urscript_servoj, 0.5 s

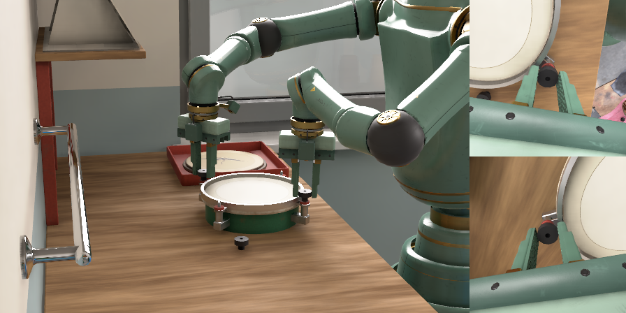R joints 90 16 -94 70 -127 97 164, 577 -87 83, 0 -1 -100, -67 74 0, 28. L joints 70 30 -78 118 106 -122 -163, 399 92 83, 1 0 -100, -95 31 -1, 27. Torso joints 256. Base. Camera 859 1525 583, -20 -94 -28, -98 21 0
servoj([1.5774, 0.2846, -1.6354, 1.2304, -2.2200, 1.6873, 2.8582]) # right
rq_move(190) # right
servoj([1.2226, 0.5252, -1.3582, 2.0578, 1.8428, -2.1237, -2.8492]) # left
rq_move(193) # left
set_torso([0.256])
set_base([0.000, 0.000, 0.0000])

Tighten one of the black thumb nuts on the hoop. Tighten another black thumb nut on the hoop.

servoj([1.6519, 0.2776, -1.7685, 1.2368, -2.0749, 1.5751, 1.7467]) # right
rq_move(169) # right
servoj([1.3127, 0.5380, -1.4597, 2.0567, 1.8232, -2.0058, -1.7176]) # left
rq_move(158) # left
set_base([0.000, 0.000, -0.0006])
